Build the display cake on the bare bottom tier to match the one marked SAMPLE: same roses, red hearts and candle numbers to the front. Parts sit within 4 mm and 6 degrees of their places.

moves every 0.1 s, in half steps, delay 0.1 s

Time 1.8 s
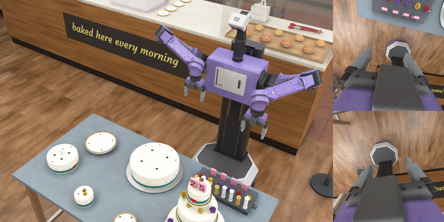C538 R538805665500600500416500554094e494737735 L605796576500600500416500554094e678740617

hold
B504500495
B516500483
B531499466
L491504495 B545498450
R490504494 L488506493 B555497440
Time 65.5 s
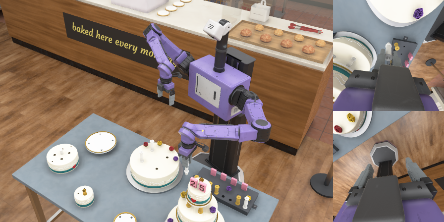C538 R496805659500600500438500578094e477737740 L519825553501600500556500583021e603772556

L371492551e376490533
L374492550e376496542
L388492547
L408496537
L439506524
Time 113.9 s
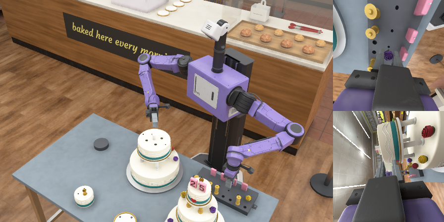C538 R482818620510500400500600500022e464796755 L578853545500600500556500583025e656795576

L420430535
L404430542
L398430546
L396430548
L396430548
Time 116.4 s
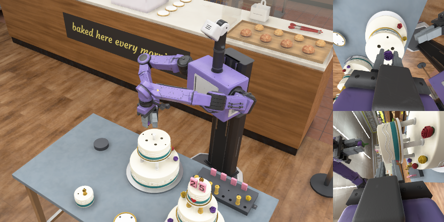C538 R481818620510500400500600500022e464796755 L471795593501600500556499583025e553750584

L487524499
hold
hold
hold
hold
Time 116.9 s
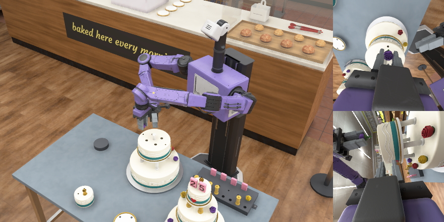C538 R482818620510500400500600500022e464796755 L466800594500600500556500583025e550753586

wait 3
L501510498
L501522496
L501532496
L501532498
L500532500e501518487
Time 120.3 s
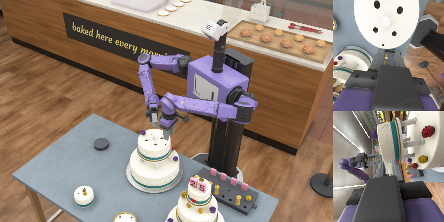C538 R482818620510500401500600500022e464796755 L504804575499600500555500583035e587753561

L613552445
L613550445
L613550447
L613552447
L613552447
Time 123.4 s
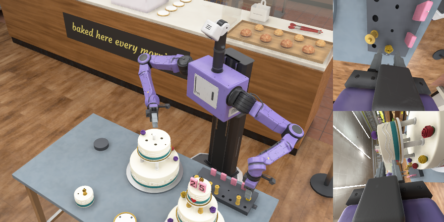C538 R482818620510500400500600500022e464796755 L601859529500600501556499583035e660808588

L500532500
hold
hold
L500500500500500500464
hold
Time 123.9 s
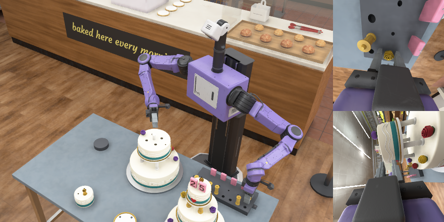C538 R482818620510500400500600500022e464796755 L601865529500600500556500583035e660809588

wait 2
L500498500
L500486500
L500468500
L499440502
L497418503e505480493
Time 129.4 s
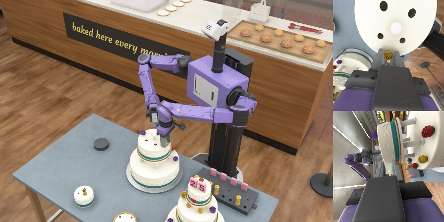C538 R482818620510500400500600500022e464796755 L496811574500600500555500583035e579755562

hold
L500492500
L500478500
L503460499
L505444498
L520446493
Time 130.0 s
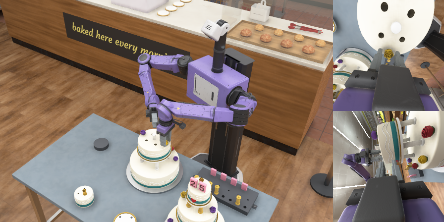C538 R482818620510500400500600500022e464796755 L496807574500600500555500583035e579753563

L541462484
L561498474e561510476
L574536469
L579568468
L577590468
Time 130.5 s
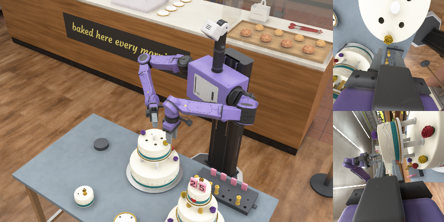C538 R482818620510500401500600500022e464796755 L505803571500600500555500583035e588753561

L575600471
L575606471e574564475
L575606471500502500500
L576608469
L574604469
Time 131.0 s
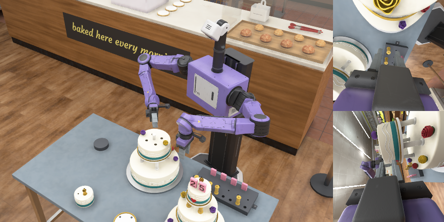C538 R482818620510500401500600500022e464796755 L521824564500600500555500583035e605765555

L569600471
L559584476
L543562482
L528538489
L515518495
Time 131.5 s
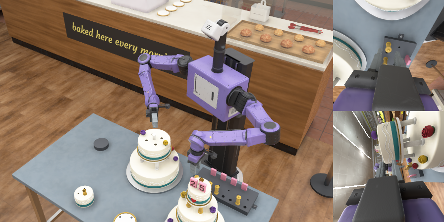C538 R482818620510500401500600500022e464796755 L535844558500600500556500583035e618775554

hold
hold
hold
L497510501
L497524501
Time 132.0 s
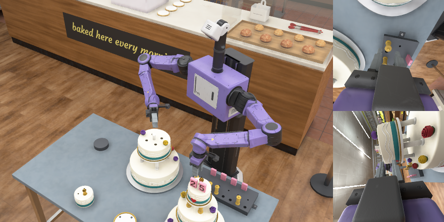C538 R482818620510500400500600500022e464796755 L537846557500600500556500583035e619776554

L499544502
L500554500
L500552500e491520496
L500542500
L500524500
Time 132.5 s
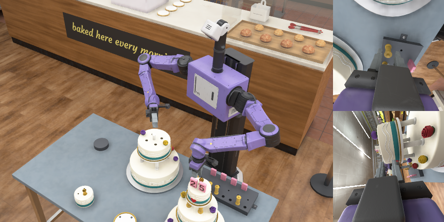C538 R482818620510500400500600500022e464796755 L537856558500600500556500583035e617778554

hold
L500502500
L500500500500500500464
hold
hold
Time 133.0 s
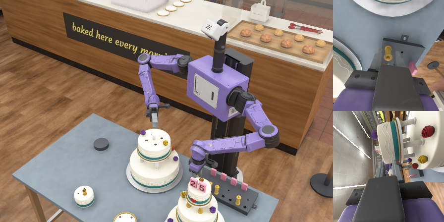C538 R482818620510500400500600500022e464796755 L537858558500600500556500583022e617779554

hold
L500498500
L500484500
L500466500
L495436502
L489410506
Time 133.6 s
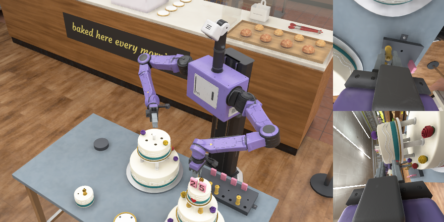C538 R482818620510500400500600500022e464796755 L536853558500600500556500583021e618778554

L472392513
L454384519
L440382522
L435382524e437446503
L435382524e437446508
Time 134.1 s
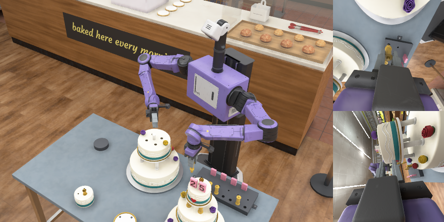C538 R482818620510500400500600500022e464796755 L527829561500600500556500583021e611768554

L435382524e437444512
L435380524e434436520
L435382524e435436524
L436382527e435438530
L434384526e431442535
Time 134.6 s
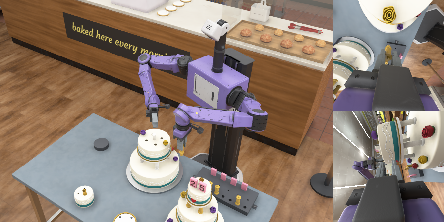C538 R482818620510500400500600500022e464796755 L514806566500600500556500583021e599757557

L425394529
L412408533
L396434541
L384458545
L377478547e377498568
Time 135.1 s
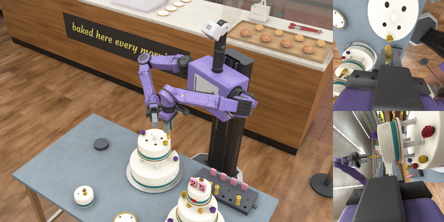C538 R482818620510500400500600500022e464796755 L494785574501600500556499583021e576744570

L378490545499498502500e379512575
L395504539e396522569
L418516530
L448528518
L473534509
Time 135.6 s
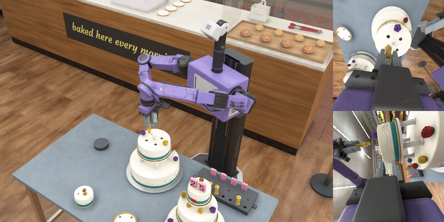C538 R481818620510500400500600500022e464796755 L474785581501600500555499583021e557747582

L489528500
hold
hold
hold
hold
hold
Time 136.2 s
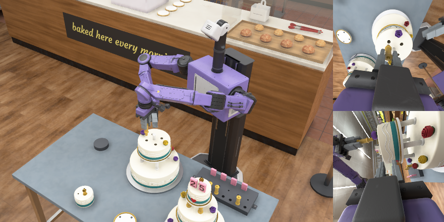C538 R482818620510500400500600500022e464796755 L471789582500600500555500583021e554749584

hold
L502514501
L501530503
L501546503
L499552502
L499550502
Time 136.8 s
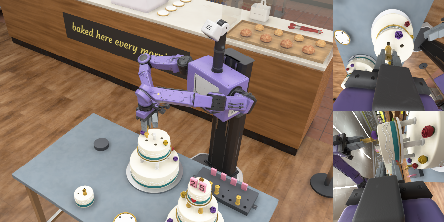C538 R482818620510500400500600500022e464796755 L471795582500600500555500583021e555751581

L500544500e502520484
L500536500
L500532500
L502524501
hold
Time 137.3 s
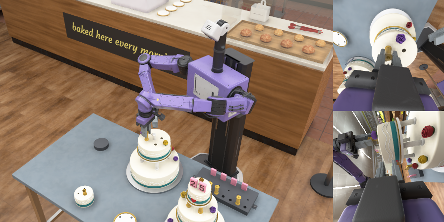C538 R482818620510500400500600500022e464796755 L471803582500600500555500583021e555754579

hold
hold
hold
L500502500500500500510
hold
hold
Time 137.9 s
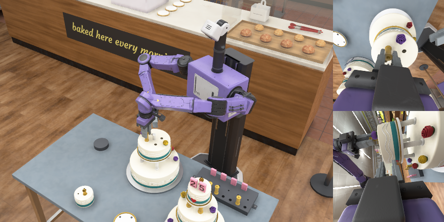C538 R482818620510500400500600500022e464796755 L471804582500600500555500583032e555754578

hold
L500496500
L500486500
L500470500
L503450499
L506438496500500500503
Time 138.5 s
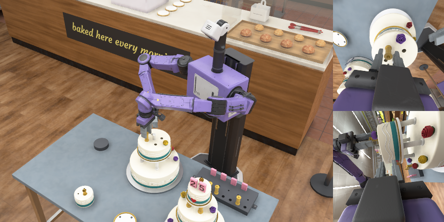C538 R482818620510500400500600500022e464796755 L471802582500600500555500583031e555753579

L523446490
L543464482e538482474
L570492469
L591512458
L607530451
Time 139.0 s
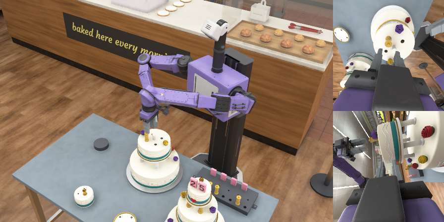C538 R482818620510500400500600500022e464796755 L479793579500600500555501583034e565748574

L613538452e610512431
L612546453e610524437
L608552454e607532445
L603562454e602538454
L598570457501502498500e597544460
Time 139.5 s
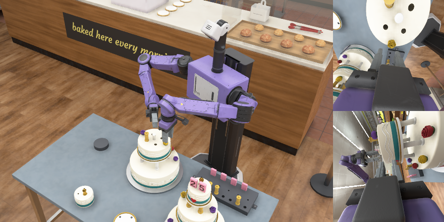C538 R482818620510500401500600500022e464796755 L500801570499600500555501583034e584751562

L596578458e594550468
L593582459e594554474
L592584461
L592584461
L592582461
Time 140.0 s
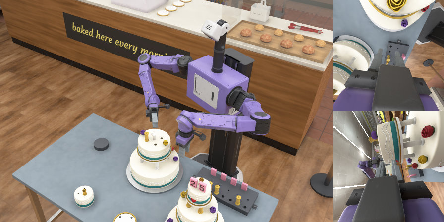C538 R482818620510500401500600500022e464796755 L521817560499600500556500583034e605762555

L592582461
L591582460
L590580462
L585576464
L579570466
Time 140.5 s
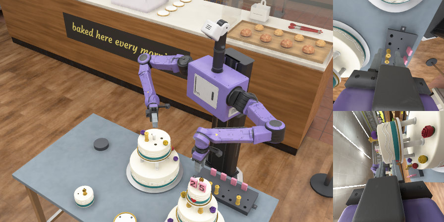C538 R482818620510500401500600500022e464796755 L541835552500600500556500583034e625774556

L562554473
L543538482
L523520492
hold
L503502499
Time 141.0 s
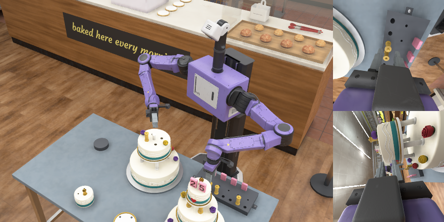C538 R482818620510500400500600500022e464796755 L553846547500600500556500583034e636781560

hold
hold
L498510499
L498524499
L498544499
L500556500
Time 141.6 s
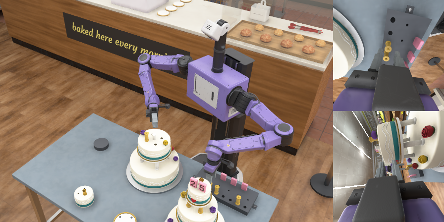C538 R482818620510500400500600500022e464796755 L553849546500600500556500583034e635782560

L500554500
L500542500
L500524500
hold
hold
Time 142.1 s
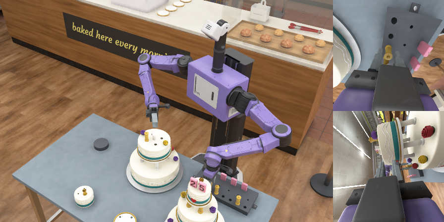C538 R482818620510500400500600500022e464796755 L553858546500600500556500583034e634782559

L500500500500500500465
hold
hold
hold
hold
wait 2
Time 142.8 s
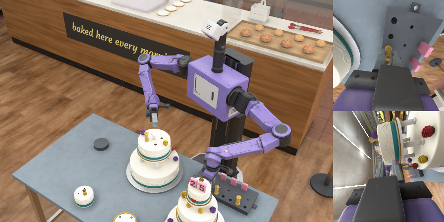C538 R482818620510500400500600500022e464796755 L553858546500600500556500583022e633782559

hold
L500498500
L500486500
L500468500
L500440500
L499414502
L497398503
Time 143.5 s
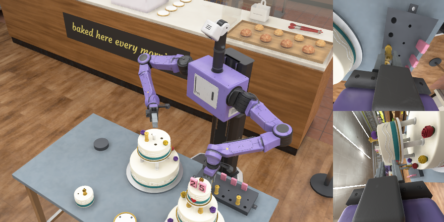C538 R482818620510500400500600500022e464796755 L553852546500600500556500583021e635782559

L493394506
L475402516
L454410529e457466483
L432416542e438454478
L422418551e429450479
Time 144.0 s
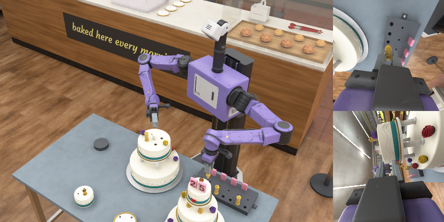C538 R482818620510500400500600500022e464796755 L547829550500600500556500583021e630776558

L417416554
L416416556
L417416554
L416416556
L416416556
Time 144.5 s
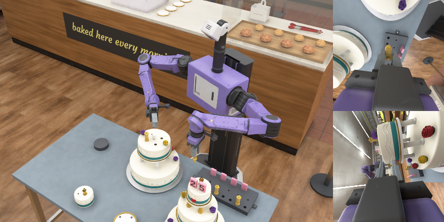C538 R482818620510500400500600500022e464796755 L529811562501600500556500583021e612762556

L416416556e414438518
L417416554e413442524
L417418554e413446531
L414422557e409446540
L409430559e407450548
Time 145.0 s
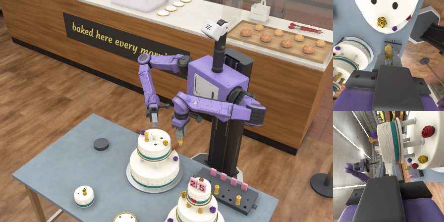C538 R482818620510500400500600500022e464796755 L512795572501600500556500583021e597751560

L403444563e403460552
L398460565e399472557
L397474567e397482561
L398484565499498502500e401492562
L412500556
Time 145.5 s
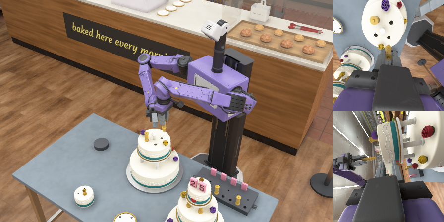C538 R482818620510500400500600500022e464796755 L491784586501600500556499583021e575743572

L430516544
L456528526
L478532513
L492526503
hold
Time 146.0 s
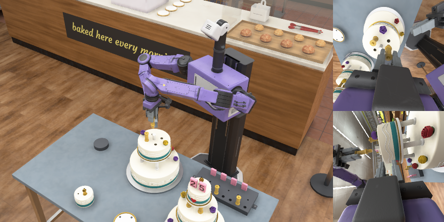C538 R482818620510500400500600500022e464796755 L479788594500600500555500583021e561744580

L501504498
hold
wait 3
L500510500
L500522500
L500536500
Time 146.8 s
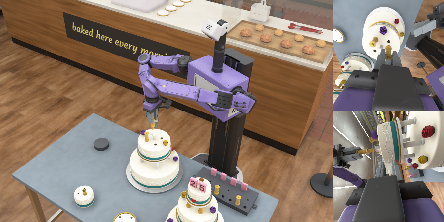C538 R482818620510500400500600500022e464796755 L479790594500600500555500583021e561745579

L500544500
L500542500e499520485
L502534501
L501530503
L500530500
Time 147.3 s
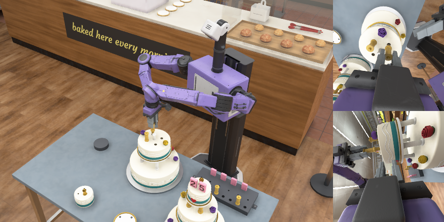C538 R482818620510500400500600500022e464796755 L479798594500600500555500583021e561748577

L500532500
L500530500
hold
L500508500
hold
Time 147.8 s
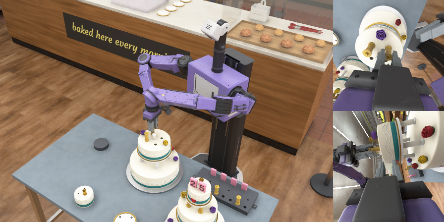C538 R482818620510500400500600500022e464796755 L479804594500600500555500583021e561750576

hold
L500500500500500500510
hold
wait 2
L502492501
L500478500
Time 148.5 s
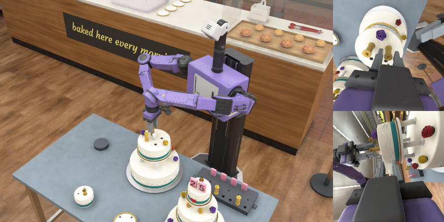C538 R482818620510500400500600500022e464796755 L479804594500600500555500583031e561750576

L502458501
L503438499e504482512
L514440492500500500503
L531456480
L558484462
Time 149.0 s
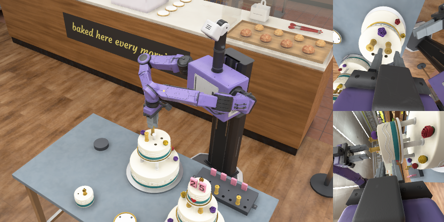C538 R482818620510500400500600500022e464796755 L480795594500600500555500583034e562747577

L581510446
L598528435e599514433
L608538430e608526432
L608542430e610534437
L608550432e608540447
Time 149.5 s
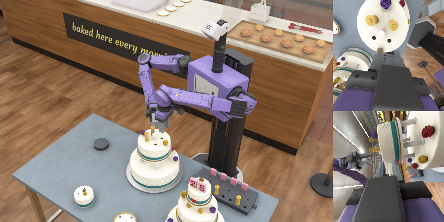C538 R482818620510500401500600500022e464796755 L496796583499600500555500583034e579747566

L602560435501502498500
L600570436
L597576437
L595580438
L594582440
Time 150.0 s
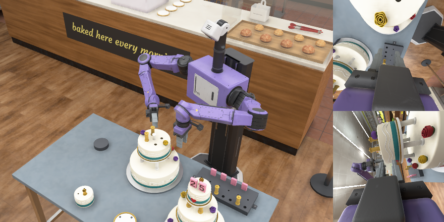C538 R482818620510500401500600500022e464796755 L518809568499600500556500583034e602757557

L593580442
L593580442e594572500
L593580442
L594580440
L594580440
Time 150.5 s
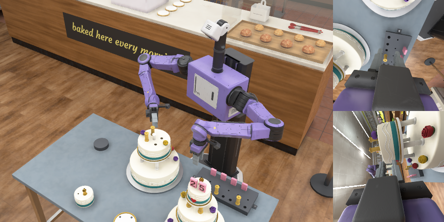C538 R482818620510500401500600500022e464796755 L540828554500600501556500583034e626774557

L591576441
L586574445
L572562453
L554548465498500499500
L535528477
